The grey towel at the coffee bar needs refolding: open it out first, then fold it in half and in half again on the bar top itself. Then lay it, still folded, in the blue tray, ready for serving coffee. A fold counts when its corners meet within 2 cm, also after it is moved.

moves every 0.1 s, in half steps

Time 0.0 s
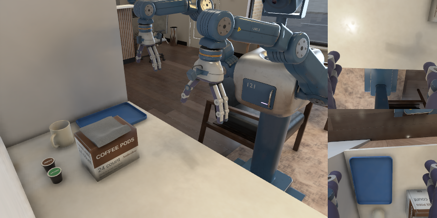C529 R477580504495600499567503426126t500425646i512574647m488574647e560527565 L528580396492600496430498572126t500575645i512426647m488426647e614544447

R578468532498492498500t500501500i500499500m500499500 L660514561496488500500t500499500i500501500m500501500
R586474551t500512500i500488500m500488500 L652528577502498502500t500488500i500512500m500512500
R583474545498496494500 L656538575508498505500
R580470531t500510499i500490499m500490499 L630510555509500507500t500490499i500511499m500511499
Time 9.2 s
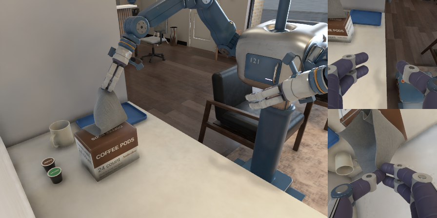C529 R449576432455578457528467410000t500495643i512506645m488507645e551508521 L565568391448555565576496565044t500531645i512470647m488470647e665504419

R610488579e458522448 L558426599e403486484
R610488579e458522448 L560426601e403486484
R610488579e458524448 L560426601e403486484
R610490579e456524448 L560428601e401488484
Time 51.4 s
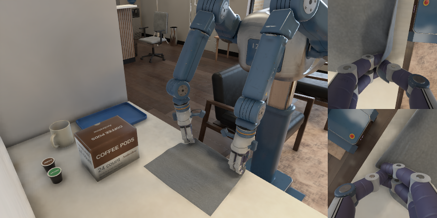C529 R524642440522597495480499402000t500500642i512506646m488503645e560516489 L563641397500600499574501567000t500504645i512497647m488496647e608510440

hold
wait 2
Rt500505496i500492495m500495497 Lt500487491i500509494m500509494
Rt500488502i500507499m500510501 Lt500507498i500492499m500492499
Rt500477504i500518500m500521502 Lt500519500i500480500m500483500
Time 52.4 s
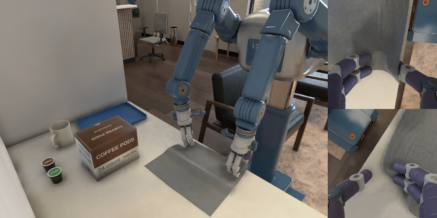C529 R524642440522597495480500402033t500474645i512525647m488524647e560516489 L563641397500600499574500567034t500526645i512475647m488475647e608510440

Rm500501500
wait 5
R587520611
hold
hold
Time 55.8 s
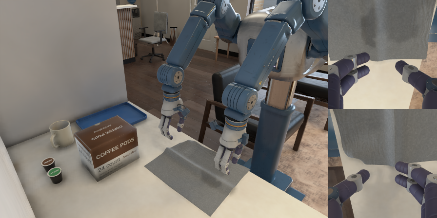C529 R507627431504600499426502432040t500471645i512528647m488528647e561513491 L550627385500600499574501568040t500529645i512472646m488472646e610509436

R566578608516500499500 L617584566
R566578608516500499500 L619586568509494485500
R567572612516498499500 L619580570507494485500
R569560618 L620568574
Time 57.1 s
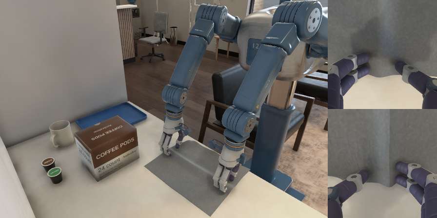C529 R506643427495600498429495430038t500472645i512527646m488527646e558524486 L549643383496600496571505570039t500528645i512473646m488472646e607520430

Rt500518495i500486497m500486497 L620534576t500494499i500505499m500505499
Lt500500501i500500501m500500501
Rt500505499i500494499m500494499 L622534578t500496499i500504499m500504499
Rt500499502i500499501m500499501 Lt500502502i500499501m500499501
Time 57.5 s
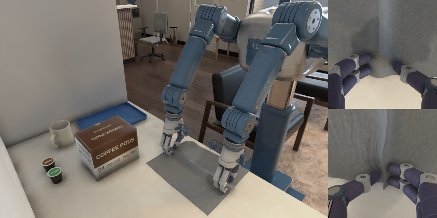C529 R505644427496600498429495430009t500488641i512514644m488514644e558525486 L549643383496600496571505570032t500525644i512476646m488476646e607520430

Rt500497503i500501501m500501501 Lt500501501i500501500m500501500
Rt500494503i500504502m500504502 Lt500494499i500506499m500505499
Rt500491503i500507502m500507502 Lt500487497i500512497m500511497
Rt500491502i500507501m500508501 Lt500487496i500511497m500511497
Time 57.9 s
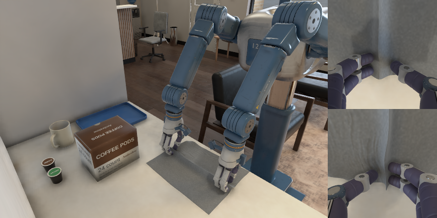C529 R505643427495600498429495430016t500484643i512518646m488517646e559524486 L549643383496600496571505570021t500518643i512481645m488481645e607520430

Rt500490503i500505501 Lt500493499m500507499
Rt500490502m500503500 Lt500511504i500492503m500492503
Rt500490502 Li500490503
Rt500490502i500501500 Lm500492502
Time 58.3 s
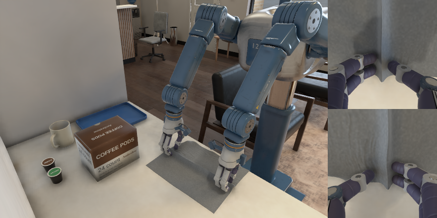C529 R505643427495600498429495430027t500478644i512522647m488523646e559524486 L549643383496600496571505570022t500519644i512481646m488480646e607520430

Rt500492503 Lt500507501
R572528628 Lt500506501
Rt500499501i500498500m500499500 Lt500500501i500502500m500502500
Rt500507498i500492498m500493499 Lt500494499i500505499m500506499
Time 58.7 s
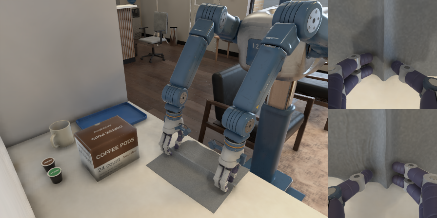C529 R505643427495600498429495430029t500476645i512523647m488523646e559524486 L549643383496600496571505570028t500522645i512478646m488478647e607520430

Rt500503500i500497500m500498500 Lt500499500i500502499m500503499
Rt500509498i500493498m500493498 Lt500494498i500506498m500507498
Rt500500501i500499500m500499500 Lt500503502i500498501m500499501
Rt500506498i500494498m500494498 Lt500498500i500501500m500502500
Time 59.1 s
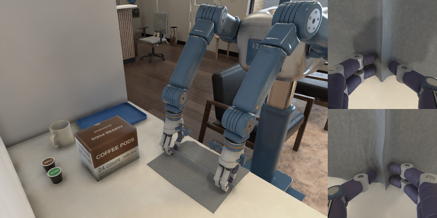C529 R506644427496600498429495430016t500483644i512516645m488517645e559525486 L549643383496600496571505570018t500518644i512482645m488483646e607520430

Rt500512496i500490497m500490497 Lt500501502i500500501m500499501
Rt500511496 Lt500497499i500504499m500504499
Rt500510497i500491498m500491498 Lt500499502i500503501m500502501
Ri500494499 Lt500496499i500503499m500504499
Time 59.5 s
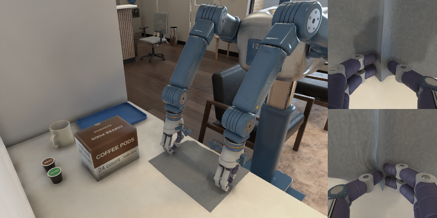C529 R506644427496600498429495430000t500493641i512508643m488509643e559525486 L549643383496600496571505570015t500516644i512484646m488484646e607520430

Rt500502500i500497500m500497500 Lt500489496i500509497m500510497
Rt500500501i500499501m500499501 Lt500485494i500512496m500513495
Rt500500501 Lt500487494i500511496m500512495
Lt500491496i500508497m500508497
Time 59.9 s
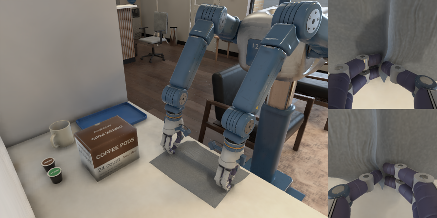C529 R506644427496600498429496430000t500492642i512507644m488508644e559525486 L549644383497600496571505570000t500506641i512492643m488493644e607520430

Rt500503500i500498500m500497500 Lt500490496i500509497m500509497
Rt500508497i500493498m500493498 Lt500488494i500510496m500511496
Rt500511495i500490496m500490496 Lt500487494i500511496
Rt500516492i500487494m500486494 Lm500512495
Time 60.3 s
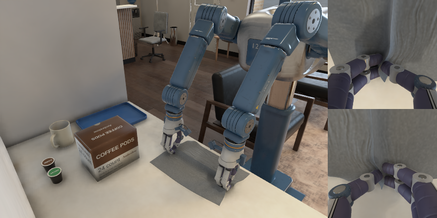C529 R506644427496600498429496430000t500492643i512506645m488508645e559525486 L549644383497600496571505570000t500506642i512493644m488493644e607520430

Ri500487494 Lt500486493i500511495
Rt500516491 Li500512495m500513495
Rt500516491i500486493m500485493 Lm500513494
Lt500485492
Li500513495m500513494
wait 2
R572508630517502487500 L622514580i500513494m500514494
R574488630517502485500 L624494580
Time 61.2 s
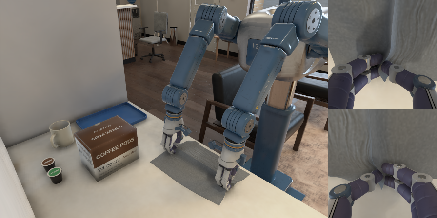C529 R506643427496600498429496430000t500493643i512506645m488507645e559524486 L549643383497600497571505570000t500506642i512493645m488494645e607519431

R578460633518504481500 L624468582
R583440635516504479500 L628450585t500484492
R589432642516506475500 L631440589
R595430646516506473500t500516491 L635438593514498481500m500514493
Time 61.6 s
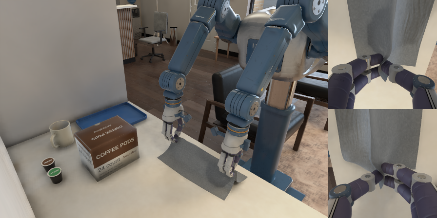C529 R508629429504600497428500430000t500493643i512505645m488507645e561514490 L551628384496600496571505570000t500506643i512493645m488494645e611508436

R606432653515508469500 L640440602518500481500t500484491i500513494m500515493
R617432660513510467500 L646438610520500482500
R627438663513510467500 L651444619520500482500
R631442661513510467500 L651446621520500480500
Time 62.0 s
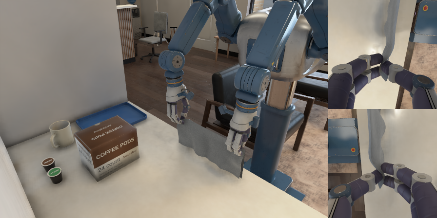C529 R516613437516598492427506432000t500493643i512505645m488507645e567500498 L557613392497600500573502568000t500506643i512493645m488494645e618495445

R620456648514508473500 L641460612520500480500i500514493
R608470631516506477500i500487494 L628474599518500481500
R595488616 L616492584
hold
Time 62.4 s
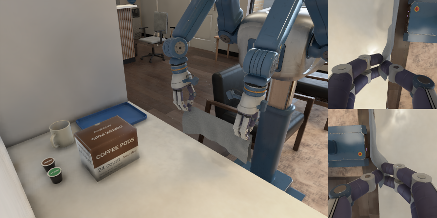C529 R521605444520597490427508433000t500493643i512506645m488507645e571493503 L563605398498600502574500567000t500506643i512493645m488494645e622490452

hold
Ri500486493 L605506571515496483500
R586504601
hold
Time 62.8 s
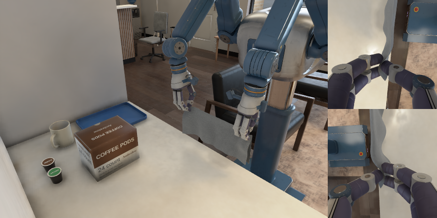C529 R521605444521597490427509433000t500493643i512506645m488507645e571493503 L563605397498600503574499567000t500506643i512493645m488494645e622490452

hold
hold
L602508572
hold
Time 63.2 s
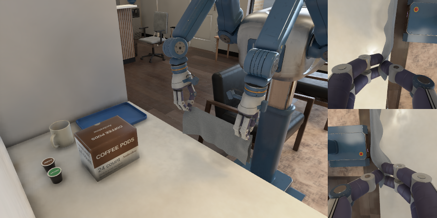C529 R521605444521597490427509433000t500493643i512506645m488507645e571493503 L563605397498600503574499567000t500506643i512493645m488494645e622490452

hold
hold
hold
hold
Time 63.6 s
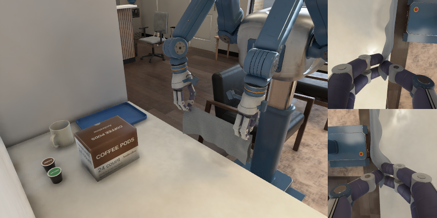C529 R521605444521597490427509433000t500493643i512506645m488507645e571493503 L563605398498600503574499567000t500506643i512493645m488494645e622490452

hold
hold
hold
hold
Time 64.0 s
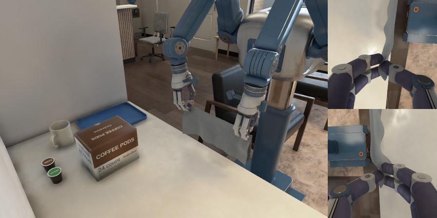C529 R521605444521597490427509433000t500493643i512506645m488507645e571493503 L563605398498600503574499567000t500506643i512493645m488494645e622490452

hold
hold
hold
hold
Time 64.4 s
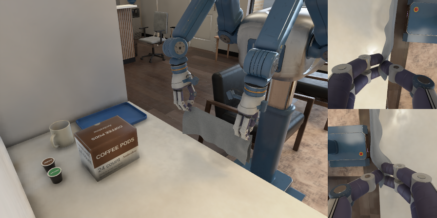C529 R521605444521597490427509433000t500493643i512506645m488507645e571493503 L563605398498600503574499567000t500506643i512493645m488494645e622490452

hold
hold
hold
R580504599
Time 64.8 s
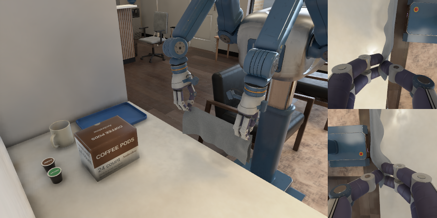C529 R521605444521597490427509433000t500493643i512506645m488507645e571493503 L563605398498600503574499567000t500506643i512493645m488494645e622490452

R567506590
R561506583
R592506608
R624504634517506483500
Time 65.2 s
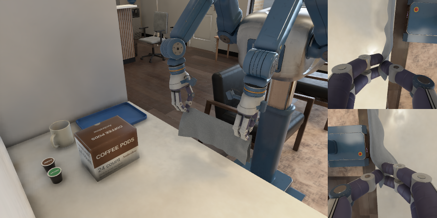C529 R521606444521597490426509433000t500493643i512506645m488507645e570493503 L562606397499600503574499567000t500506643i512493645m488494645e622490452

R599502612
R560502577518504481500
R573504592517504483500
R610508627
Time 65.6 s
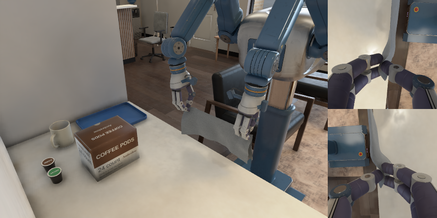C529 R521606444521597490426509433000t500493643i512506645m488507645e570493503 L563605398498600503574499567000t500506643i512493645m488494645e622490452

R609506621
R583502595
R569502586
hold
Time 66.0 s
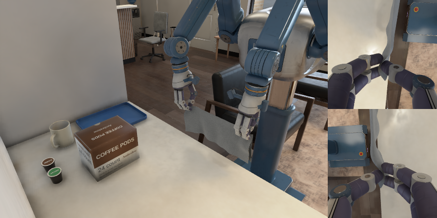C529 R522605444520597490426509433000t500493643i512506645m488507645e571492503 L563605398498600503574499567000t500506643i512493645m488494645e622490452

hold
hold
hold
hold
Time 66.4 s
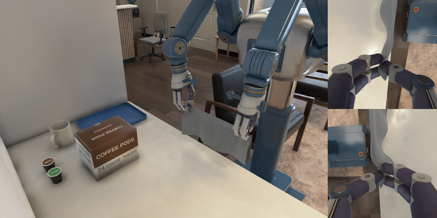C529 R521606444521597490426509433000t500493643i512506645m488507645e571492503 L563605398498600503574499567000t500506643i512493645m488494645e622490452

hold
hold
hold
hold
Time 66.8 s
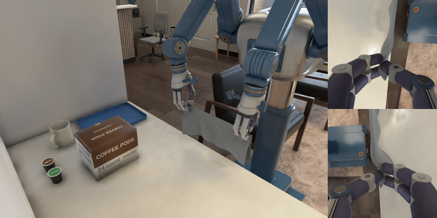C529 R521606444521597490426509433000t500493643i512506645m488507645e571492503 L563605398498600503574499567000t500506643i512493645m488494645e622490452

hold
hold
hold
hold
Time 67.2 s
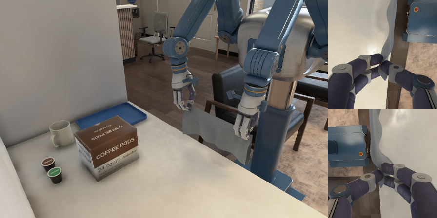C529 R521606444520597490426509433000t500493643i512506645m488507645e571492503 L563605398498600503574499567000t500506643i512493645m488494645e622490452

hold
hold
hold
hold
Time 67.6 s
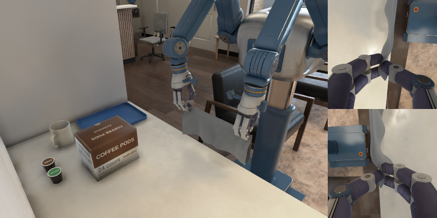C529 R521606444520597490426509433000t500493643i512506645m488507645e571492503 L563605398498600503574499567000t500506643i512493645m488494645e622490452

hold
hold
hold
R584504599
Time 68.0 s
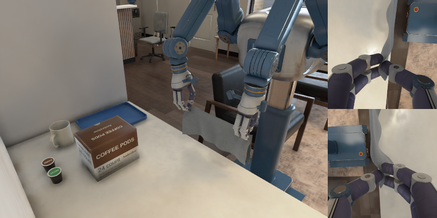C529 R521606444520597490426509433000t500493643i512506645m488507645e571492503 L563605398498600503574499567000t500506643i512493645m488494645e622490452

hold
hold
hold
hold
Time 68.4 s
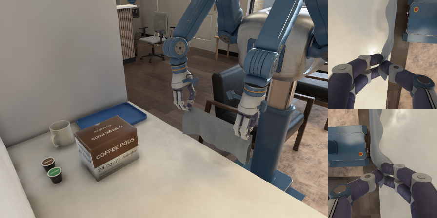C529 R521605444521597490426509433000t500493643i512506645m488507645e571493503 L563605398498600503574499567000t500506643i512493645m488494645e622490452

hold
hold
hold
hold
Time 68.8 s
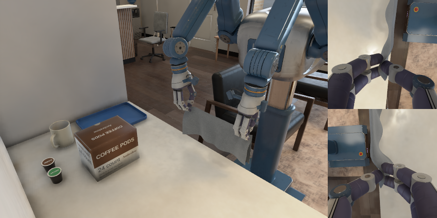C529 R521605444521597490426509433000t500493643i512506645m488507645e571492503 L563605398498600503574499567000t500506643i512493645m488494645e622490452

hold
hold
hold
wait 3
R594516608516504481500 L614518581515496483500
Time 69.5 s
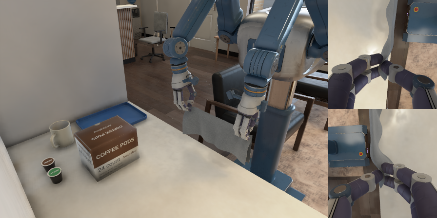C529 R521606444521597490426509433000t500493643i512506645m488507645e571492503 L563605398498600503574499567000t500506643i512493645m488494645e622490452

R601530615516502479500 L621532590517496483500
R603552615516502477500 L619556592
R596574608518504477500 L611576585517498483500
R575584590523504484500 L591588564514498481500
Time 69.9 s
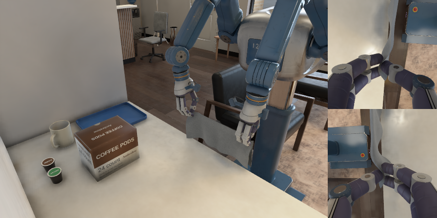C529 R524615447523597490426511433000t500493643i512506645m488507645e569495501 L566615400498600504574499567000t500506643i512493645m488494645e619492451

R550584572529502492500 L571588540510498479500
R535580563528502500500 L560586529508498481500
R531574565526504502500 L560582525507496483500
R532568571522504504500 L566574527507496483500
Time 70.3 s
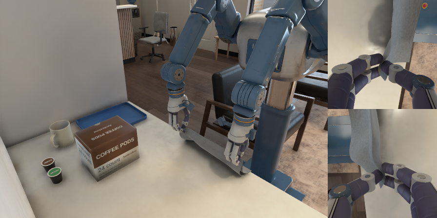C529 R514628438513599496426507433000t500493643i512505645m488507645e563507494 L556628391499600500574500567000t500506643i512493645m488494645e612503442

R534562577520504504500 L572566532507498485500
R532558579518504503500 L574562532507498487500
R530558581518504505500 L576562532507498487500
R527560582516502505500 L576564530507498485500
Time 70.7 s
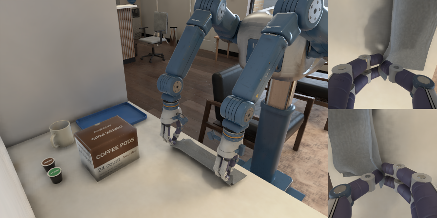C529 R505636429502600495425498434000t500493643i512505645m488507645e558517490 L546636383497600498574504567000t500506643i512493645m488494645e608514433

R531560585516502505500 L579564535507498485500
R536556595516502503500 L589560543
R546548606518502501500 L602552552509500485500
R561538619 L619540566
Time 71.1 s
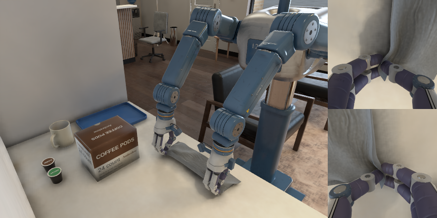C529 R497641422494600494426491434000t500493643i512505645m488507645e554527487 L538642376495600497574506567000t500506643i512493645m488494645e606526428

hold
R578526633 L634528581
hold
Ri500487494m500486494 Li500513494
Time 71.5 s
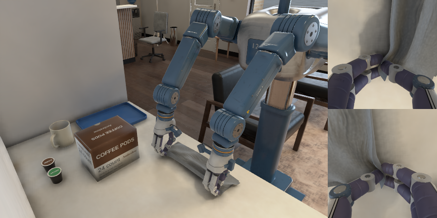C529 R497641422493600494426491434000t500493643i512505645m488507645e554528487 L538641376495600496574506566000t500506643i512493645m488494645e606527427

Rt500508496i500495497m500494497 Lt500492495i500506496m500507496
Rt500493500i500509500m500507500 Lt500508501i500493500m500492500
Rt500482503i500518502m500517502 Lt500519502i500483501m500482501
Rt500480503i500519502m500518502 Lt500521503i500482502m500481502
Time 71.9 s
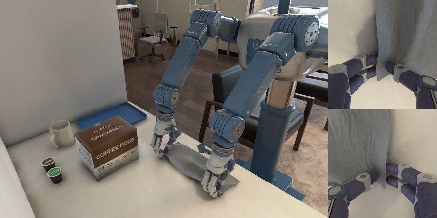C529 R497642422493600494426491434017t500482644i512516646m488517646e554528487 L538642375495600497575506566017t500517644i512483645m488483646e606527427

Rt500486502i500513501 Lt500514502
Rt500495500m500505500 Lt500505501i500495501m500495501
Rt500499500 Lm500499500
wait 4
R577526635 L634530583
hold
